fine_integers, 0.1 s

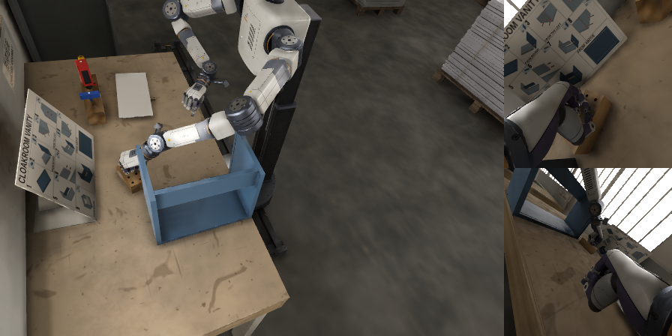R 369 39 915, 32 34 -88, 62 63 47, 0, tips 21 44 80, 17 46 124, 6 43 74, -10 40 66, -22 39 60. L 673 286 891, 9 -2 -100, -96 28 -9, 0, tips 17 -37 105, 20 -55 107, 6 -44 66, -10 -41 59, -21 -40 53. Base. Camera 667 1101 1888, -35 -54 -76, -92 37 16
36916,3930,91471,10842,26752,6655,0,2147,4387,8039,1744,4630,12399,586,4350,7414,-1003,3984,6641,-2214,3903,5997,67251,28581,89077,-18459,24659,-1139,0,1748,-3683,10475,1953,-5466,10720,630,-4353,6626,-968,-4055,5860,-2136,-3995,5326,0,0,0

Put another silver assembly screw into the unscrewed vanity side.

36944,3941,91455,10843,26753,6660,0,2140,4406,8040,1681,4850,12449,587,4341,7480,-987,3976,6670,-2186,3868,6011,67189,28663,89277,-18462,24667,-1103,0,1834,-3967,10422,1964,-4990,10584,630,-4352,6424,-975,-4135,5725,-2118,-4063,5269,-1,14,-1
